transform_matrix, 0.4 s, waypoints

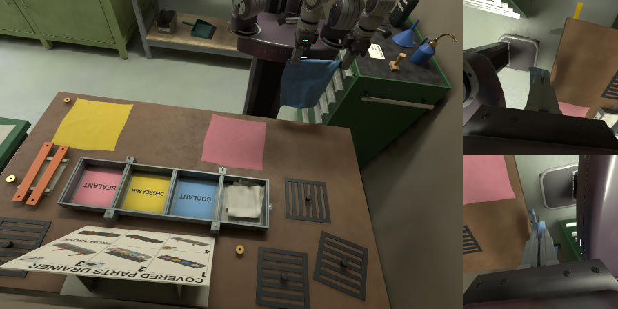R 226 12 267, 1 0 -100, -100 0 -1, 7. L 221 206 265, 1 0 -100, 100 1 1, 3. Base. Camera 1026 -208 812, -53 2 -85, -9 99 8
right matrix: 0.000 -1.000 0.012 0.226 -1.000 0.000 0.003 0.012 -0.003 -0.012 -1.000 0.267; gripper: 0.007
left matrix: -0.006 1.000 0.005 0.221 1.000 0.006 0.001 0.206 0.001 0.005 -1.000 0.265; gripper: 0.003
base: 0.000 0.000 0.000

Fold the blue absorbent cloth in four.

right matrix: -0.001 -1.000 0.005 0.236 -1.000 0.001 0.003 0.012 -0.003 -0.005 -1.000 0.264; gripper: 0.005
left matrix: -0.006 1.000 -0.002 0.230 1.000 0.006 0.001 0.206 0.001 -0.002 -1.000 0.263; gripper: 0.002
base: -0.001 0.000 -0.001
